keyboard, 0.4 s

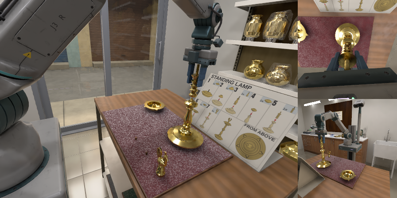R 185 157 553, 0 100 0, 56 0 -83, 39. Camera 447, 2 40 92, 100 -6 0

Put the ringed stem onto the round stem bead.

> a4 f5 s2 x10
